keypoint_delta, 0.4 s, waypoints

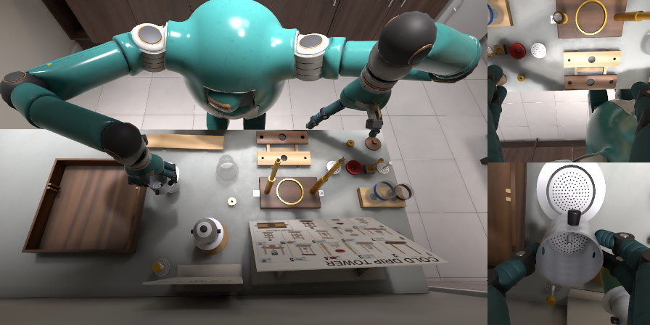R -237 644 229, -1 100 -1, 97 2 24, 50, tips 0 -34 145, 12 33 147, -12 33 147. L 245 473 310, 0 100 0, -100 0 7, 126, tips 0 75 145, 12 -74 147, -12 -74 147. Base. Camera 812, 2 91 41, 100 -2 0

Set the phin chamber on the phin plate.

R493508546514499507486499494t500512498i500490499m500490499 L500499500500501500500501500
